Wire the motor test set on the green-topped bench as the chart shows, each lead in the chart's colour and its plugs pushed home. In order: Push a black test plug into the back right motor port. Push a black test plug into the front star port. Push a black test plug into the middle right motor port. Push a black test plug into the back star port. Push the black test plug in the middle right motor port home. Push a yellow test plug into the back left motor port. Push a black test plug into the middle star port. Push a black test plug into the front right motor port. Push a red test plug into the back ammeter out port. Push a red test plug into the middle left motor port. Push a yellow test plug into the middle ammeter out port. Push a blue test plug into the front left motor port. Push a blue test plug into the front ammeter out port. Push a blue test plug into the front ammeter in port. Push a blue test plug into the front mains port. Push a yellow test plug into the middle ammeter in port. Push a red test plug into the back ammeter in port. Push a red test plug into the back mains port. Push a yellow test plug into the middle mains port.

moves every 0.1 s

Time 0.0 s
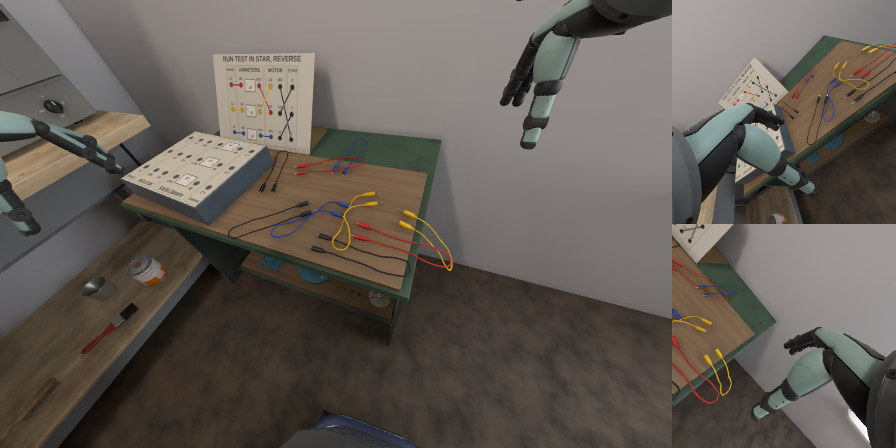C550 R550537314500600500528500596081t513490603i518589604m503590605e602507247 L423538297500600500472500404080t513510603i518411604m503410605e367538243 E517530

R501499499 L501498498
R500495498 L501495498
R500488497501500500500e497488496 L500489497501500500500e499489497
R500480496e496477491 L500482496e498479493
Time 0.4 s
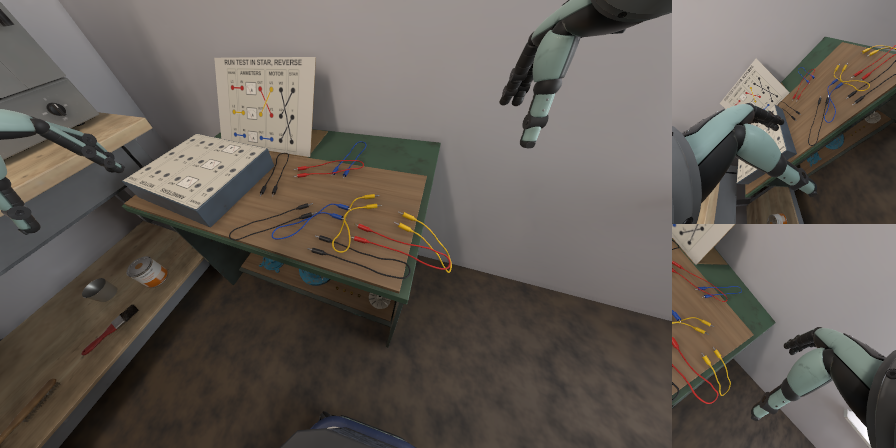C549 R550537315500600500528500596081t513490603i518589604m503590605e602508247 L423538299500600501472501404080t513510603i518411604m503410605e367540243 E517530

R500474495e494472490 L500475495e498472493
R500474496e494474493 L500473496501500500500e500472497
R501474499501500500500e494474494 L501474499e499472497
R501478500e494475494 L501477500e499471495
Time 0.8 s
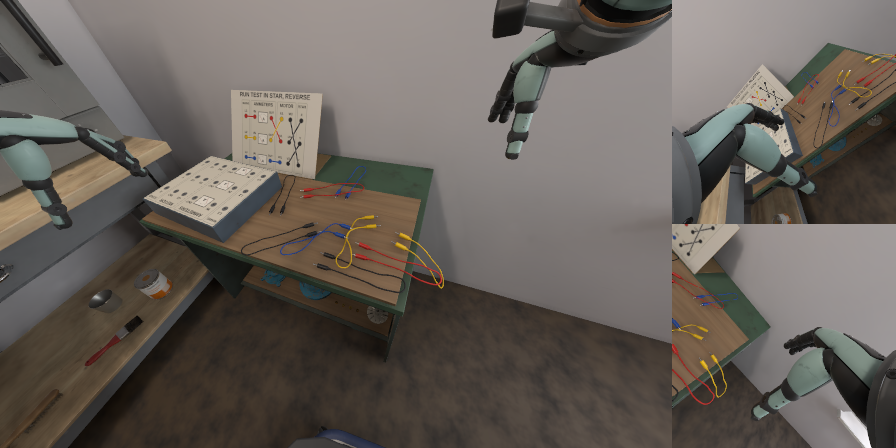C546 R553539322500600501528499596081t513490603i518589604m503590605e602508250 L426541307500600501471501404080t513510603i518411604m503410605e369541250 E517530

R501481500e495477495 L501480499e499474495
R501480499500500500500e494477495 L501479499e499474496
R501480499e494478495 L501478499e499474496
R501482499e495480496 L501481499500500500500e499476497
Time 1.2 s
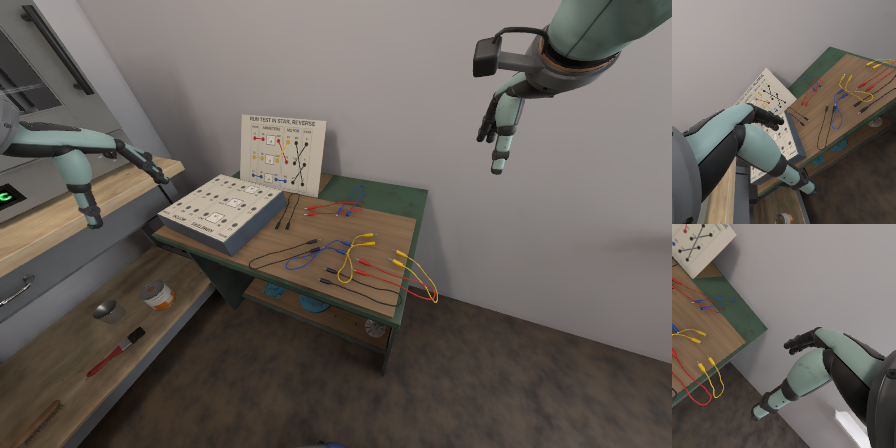C543 R555542328501600501528499596081t513490603i518589604m503590605e601508253 L428544313500600501471501404080t513510603i518411604m503410605e370540254 E517530

R501481500e495479496 L501480499e499475497
R502480500e494477496 L501479500e500473497
R502482500500500500500e494479497 L501481500500500500500e500475498
R502487500e495482498 L501486500e499478497
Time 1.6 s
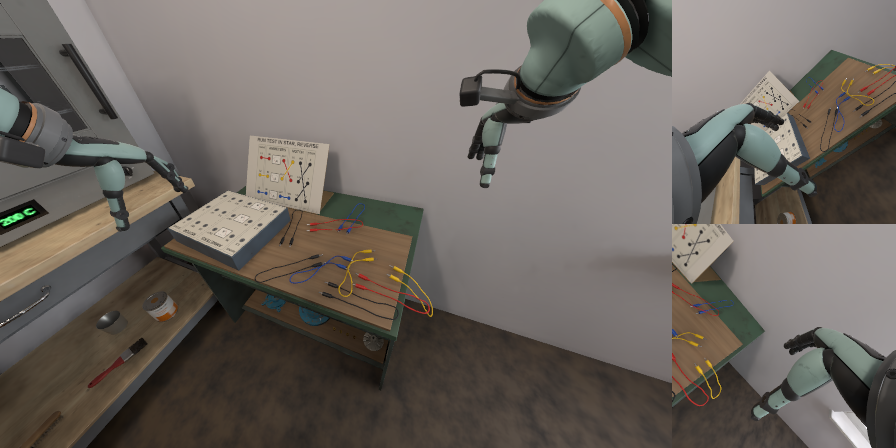C540 R558547336501600501529499596081t513490603i518589604m503590605e601511258 L431548321500600501471501404080t513510603i518411604m503410605e372543261 E517530

R501494500499500501500e497488499 L501492500500500500500e500486499
R501499500 L501497500e500496501
L501499500500500500500
hold
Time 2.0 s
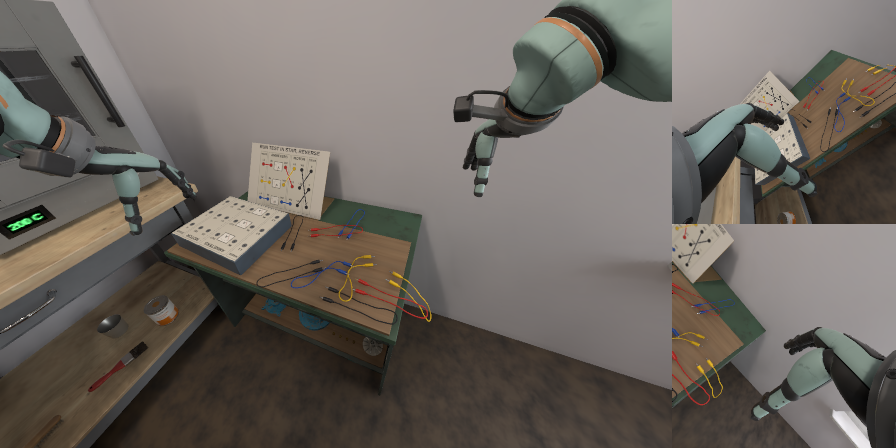C539 R558550338500600499529501596081t513490603i518589604m503590605e601511259 L431551323500600500471500404080t513510603i518411604m503410605e372542262 E517530

hold
hold
Lm500501500
Li498500500m500513500
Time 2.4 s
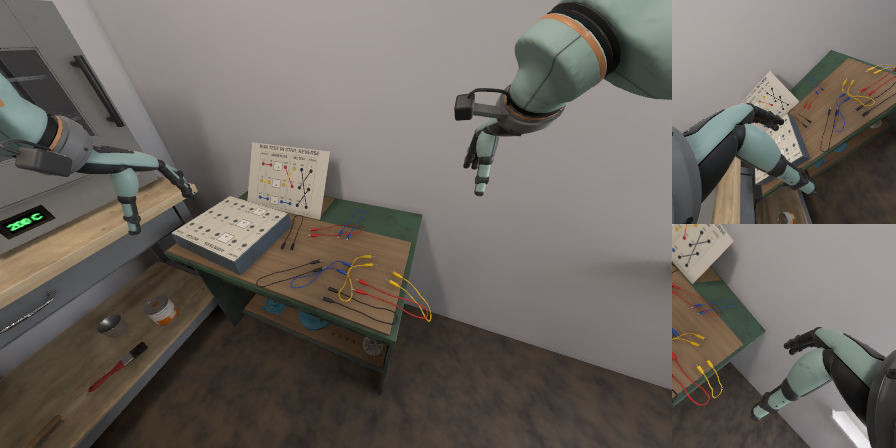C539 R558549338500600500529500596081t513490603i518589604m503590605e601511259 L431551323500600500471500404080t513510603i518411604m503411605e372542262 E517530

Li497500500m500540488
R501499499 Li496500500m501546471
Li497500500m502535461
Lm502515469
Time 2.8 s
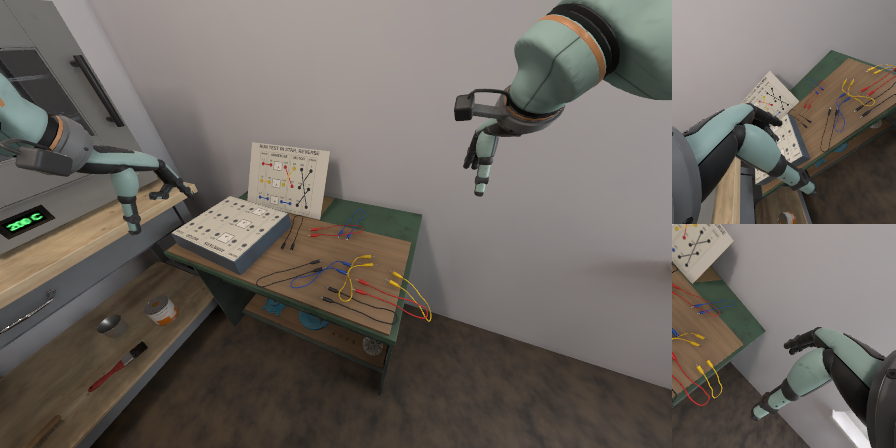C539 R558550338500600500529501596081t513490603i518589604m503590605e601511259 L431551323500600500471500404063t513510603i514411604m504459578e372542261 E517530

Li499500500
hold
hold
Rm500499500
Ri498500500m500487500
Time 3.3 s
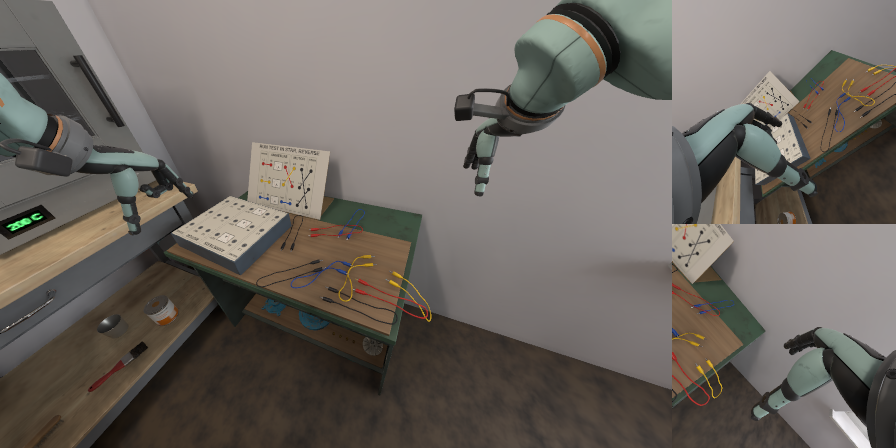C539 R558550338500600500529500596081t513490603i518589604m503589605e601511259 L431551323500600500471500404060t513510603i513411604m505463563e372542262 E517530

Ri497500500m500460488
Ri496500500m501454471
Ri497500500m502465461
Rm502485469
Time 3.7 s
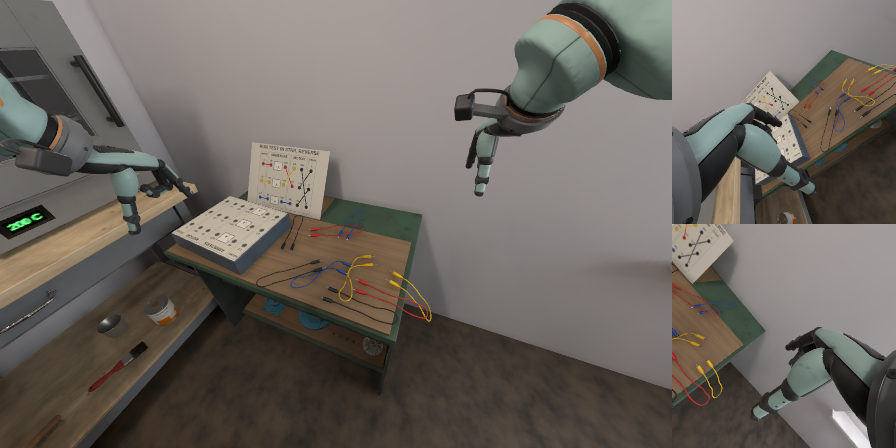C539 R558550338500600500529500596062t513490603i514589604m505539572e601511259 L431551323500600500471500404060t513510603i513411604m505463563e372542262 E517530

Ri499500500
hold
hold
R501497498t500505501i500495501 L501497498t500495501i500505501
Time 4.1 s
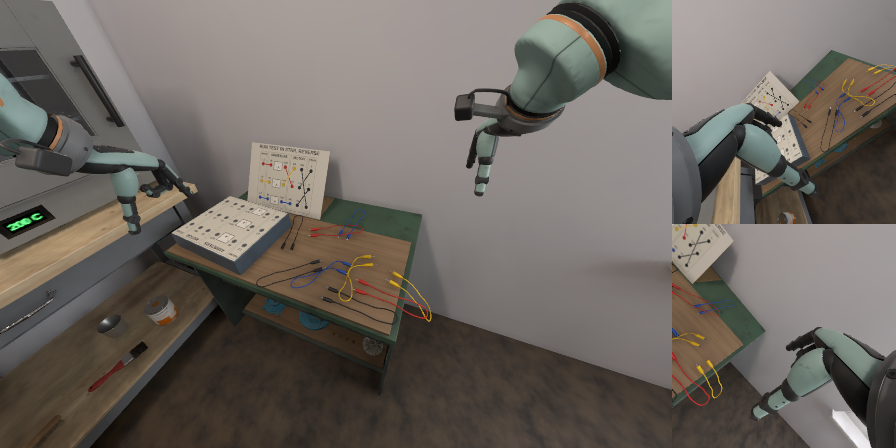C539 R558549338500600500529500596061t513490603i513589604m505537563e601511259 L431551323500600500471500404060t513510603i513411604m505463563e372542262 E517530

Rt500509500i500490499 L501496498t500491500i500510499
R500497499t500511495i500489495 Lt500489495i500511495
Rt500513489i500488488 Lt500487489i500512488
Rt500512487i500489488 Lt500488487i500511488
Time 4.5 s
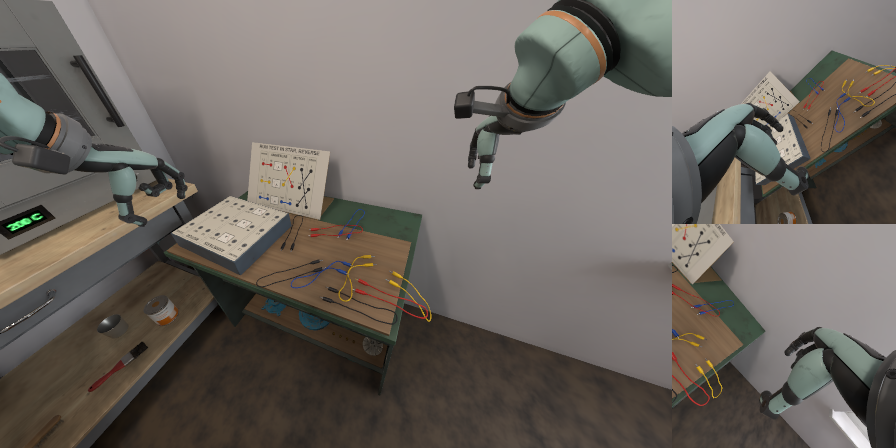C539 R558549338500600500529500596037t513505597i513572597m505537563e601511259 L431550323500600500471500404036t513495597i513428597m505463563e372542262 E517530

Rt500511491i500490492 Lt500489491i500510492
Rt501511495i501490497 Lt501489495i501510497
Rt501510498i501490499 Lt501490498i501510499
R502498497t501506500i501495500 L501497498t501494500i501505500
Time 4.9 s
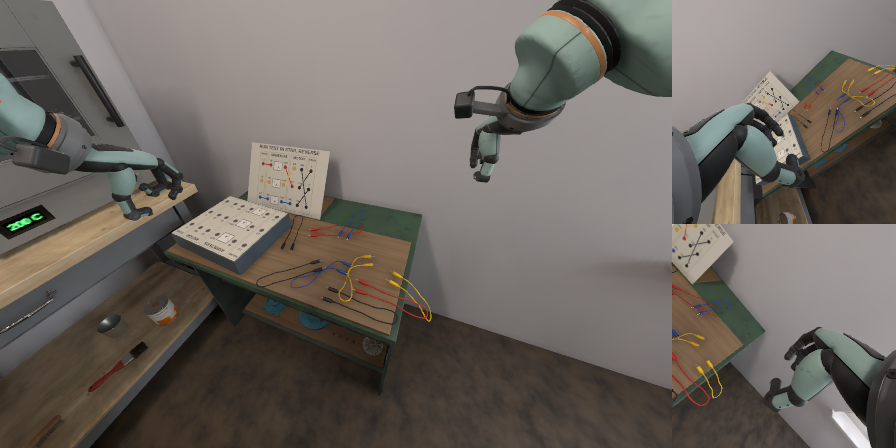C539 R558549338500600500529500596018t514518590i514560591m505537563e601511259 L431550323500600500471500404018t514482590i514440591m505463563e372542262 E517530

R502497497t500501500i501495500 L501496497t500499500i501505500
R501497497t500504500i500497500 Lt500496500i500503500
Rt500500499i501495498m500500499 L501498498t500500499i501505498m500500499
Ri500499500m500499500 Li500501500m500501500
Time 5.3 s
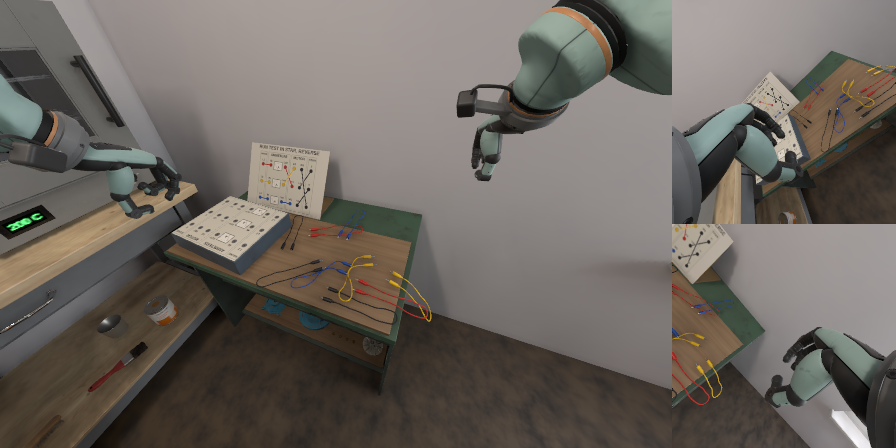C539 R559549338500600500529500596013t514520590i515556591m505537562e601511258 L431549323500600500471500404013t514480590i514444591m505463562e372542262 E517530

Rt500501500i500499500 Lt500499500i500501500
Rt501508498i501493498m500500498 Lt501492498i501507498m500500498
Rt500502500i500500501m500501500 L498500500500499500500t500498500i500500501m500499500
Rt500501500i499503501 L492506503500497498500t500499500i499497501
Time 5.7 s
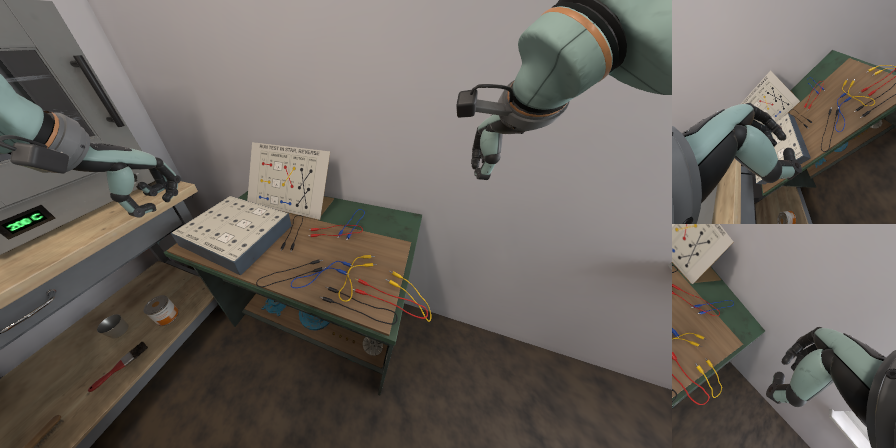C539 R559549338500600500529500596009t514524589i515553591m506537562e601511258 L430550323501600500472500404008t514476589i515447591m506463562e372542262 E517530

Rt500498501m500500501 L485514507500494495500t500502501m500500501e495522497
L481523510499492492500e495535499
L481533514497492490500e496544501
L488544517496493488500e501553504
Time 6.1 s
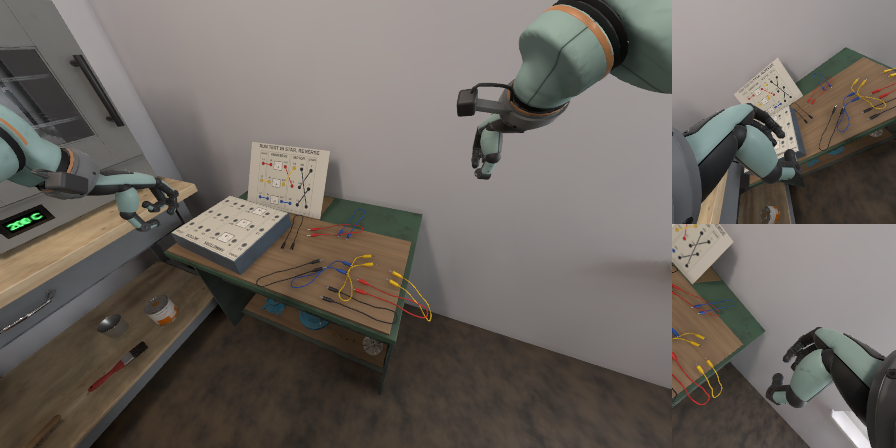C539 R559548338500600500529500596012t514522590i514557592m506537562e601511258 L423563329515599497483500401011t514478590i514443592m506463562e370557261 E517530

L503554519495496487500e509561512
L523560520495500487500e519566520
L546560519495504487500e530566527
L568554515495509488500e541562534
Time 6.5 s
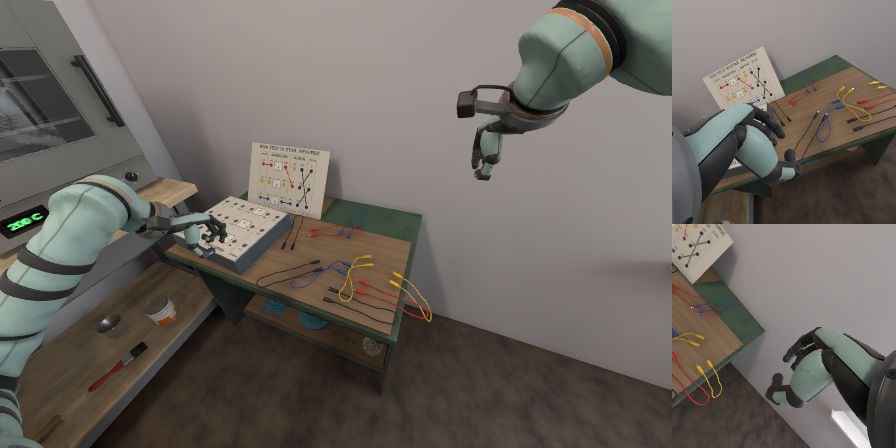C539 R559549338500600500529500596012t514522590i514557592m506537562e601511258 L438590338534593487480494402011t514478590i514443592m506463562e378585269 E517530

L585543509496513489500e550554538
L596531501498516491500e556543538
L597518492501518493500e557533535
L588508484503517495500e554523529
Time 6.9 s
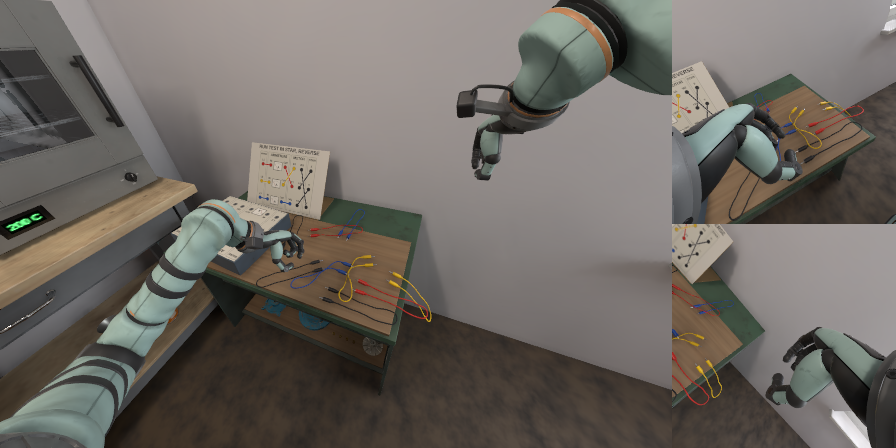C539 R559549337500600500529501596012t514522590i514557592m506537562e601511258 L478603337539589475455495411011t514478590i514443592m506463562e401603285 E517530

L573502481503514496500e546515523
L554497482503511497500e535509516
L532497488503507498500
L512497494
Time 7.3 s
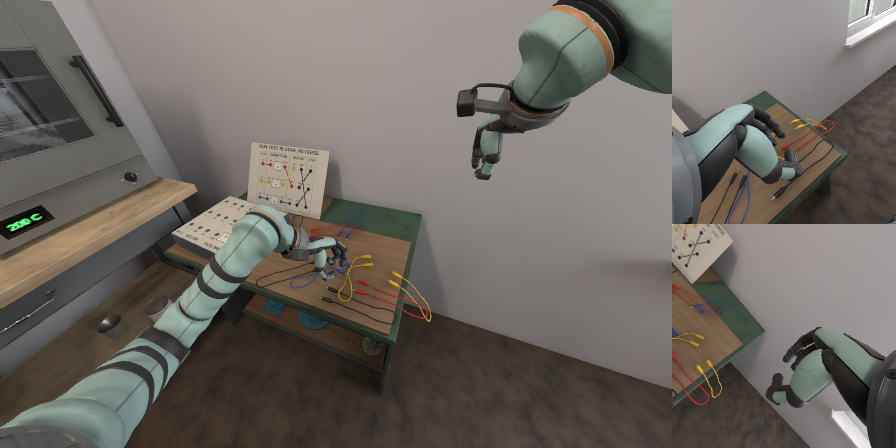C539 R558548337500600500529500596012t514522590i514557592m506537562e600511258 L498603331538589473443499418011t514478590i514443592m506463562e416607293 E517530

L502498498500501499500
hold
hold
hold
hold
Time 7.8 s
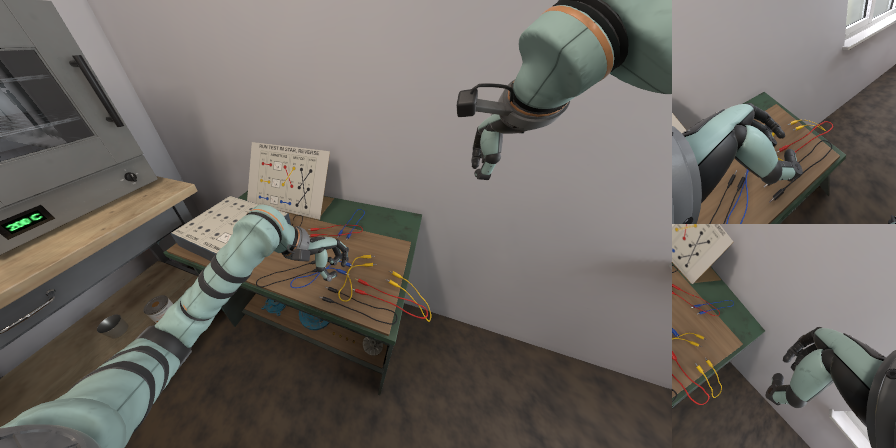C539 R558548337500600500529500596012t514522590i514557592m506537562e601511258 L499603331539588473442500418011t514478590i514443592m506463562e417607293 E517530

L499498499
L498499500
hold
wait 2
R500499499
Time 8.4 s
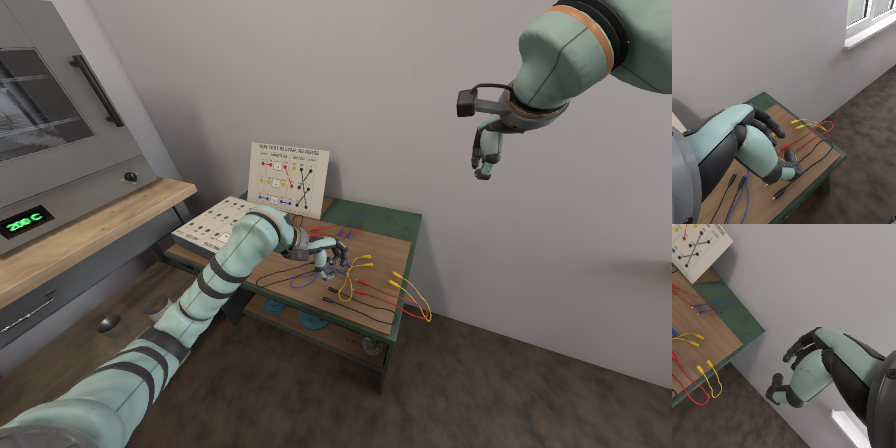C539 R558548337500600500529500596012t514522590i514557592m506537562e601511258 L498603331539588473442500418011t514478590i514443592m506463562e416608293 E517530

R497500499500500502500
R490503499500500507500
R481507498500500513500e503508504
R473510497499500520500e505511504
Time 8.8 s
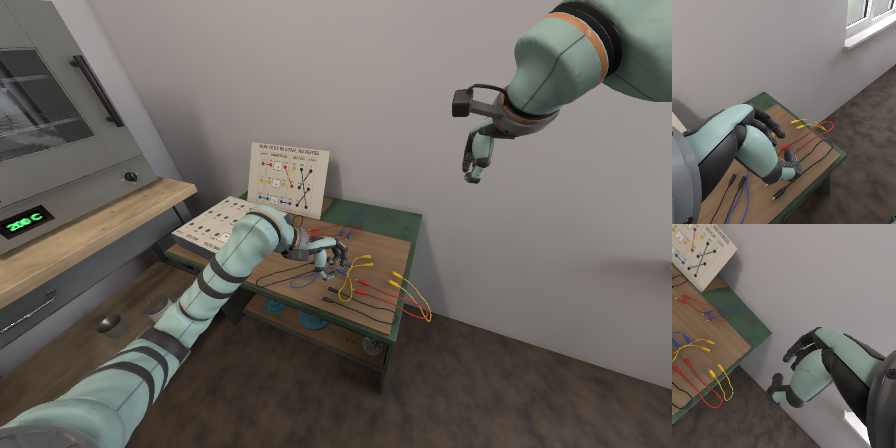C539 R553551338489599499529504596012t514522590i514557592m506537562e601513259 L498603331539588473442500418011t514478590i514443592m506463562e416608293 E517530

R466509496498501527500e506515506
R459507494496503534500e508520507
R453502491493505540500e509523507
R451494488489507547500e511527506
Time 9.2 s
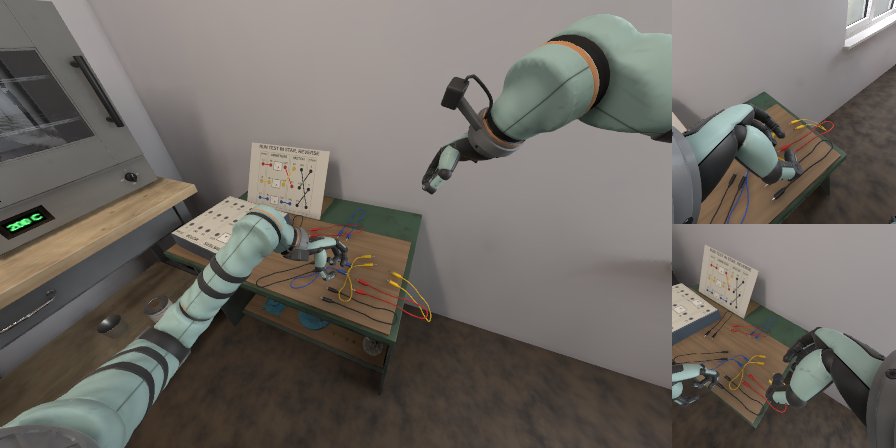C539 R534553335443582495527524593012t514522590i514557592m506537562e604520262 L498603331539588473442500418011t514478590i514443592m506463562e416608293 E517530

R452483487485510554500e513533506
R458471487479512560500e514538505
R470459488471513566500e515541502
R488451492464513570500e515546500
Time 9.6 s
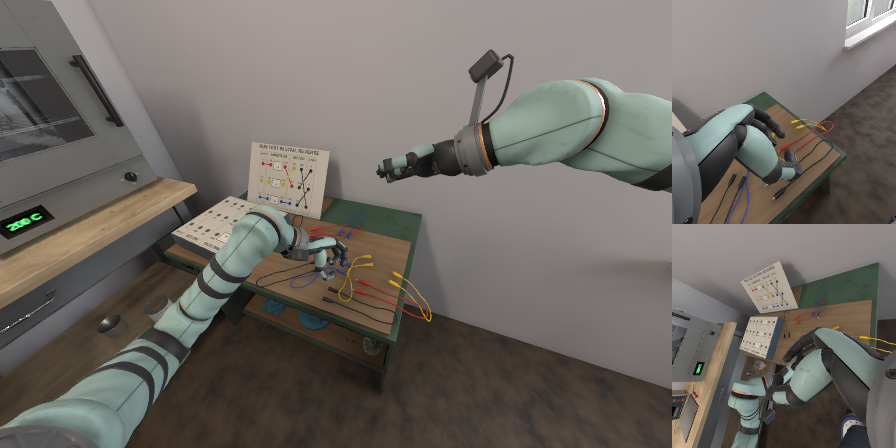C539 R514539330400506496501567574012t514522590i514557592m506537562e610534263 L498603331539588473442500418011t514478590i514443592m506463562e416608293 E517530

R510449499458513572500e515551497
R533455507454511573500e514555493
R554468513452509572500
R570486517451507571500
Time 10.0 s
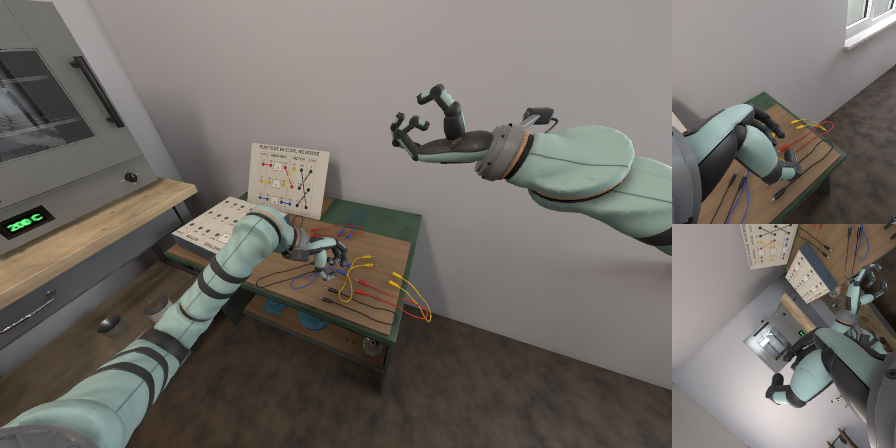C539 R528518335447426541430565528012t514522590i514557592m506537562e617555259 L498603332539588473442500418011t514478590i514443592m506463562e417608293 E517530

R580508518452507571500
R584528515452507569500e506560474
R583547508452507567500e505556469
R577563498453507565500e502552464
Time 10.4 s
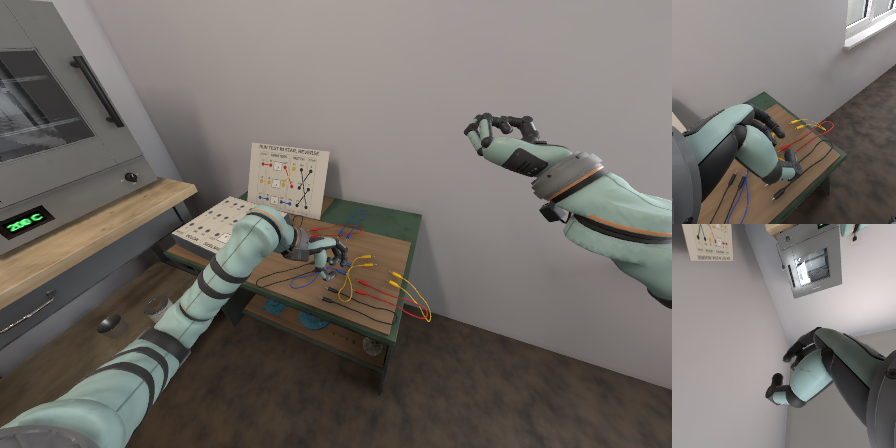C539 R566530343521466591403483517012t514522590i514557592m506537562e621578247 L498603331539588473442500418011t514478590i514443592m506463562e416608293 E517530

R566573486456508562500e500546460
R554577473458508558500e498540456 L500498498
R543576461460509554500e497535454
R532570452462509549500e496528454
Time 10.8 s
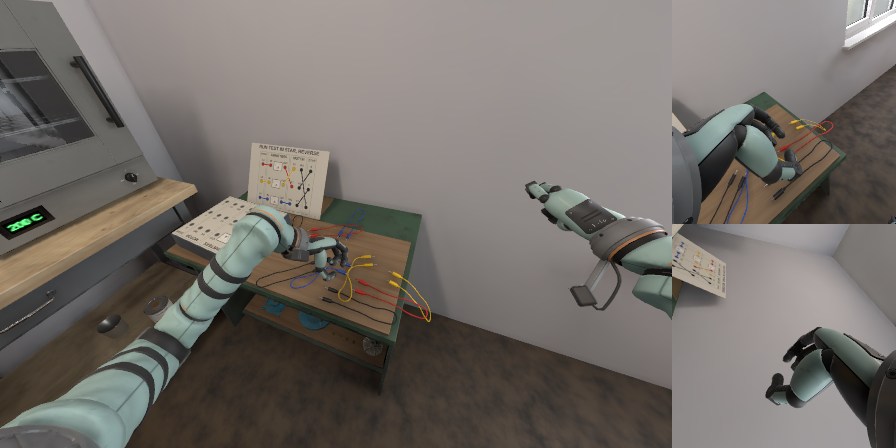C539 R589562335527542586440437549012t514522590i514557592m506537562e621595227 L498603331539588473442500418011t514478590i514443592m506463562e416608293 E517530

R523561445464509544500e495522454
R516551441467510539500e495515455
R510542440470509534500e495509456
R505533442472508529500e495504459
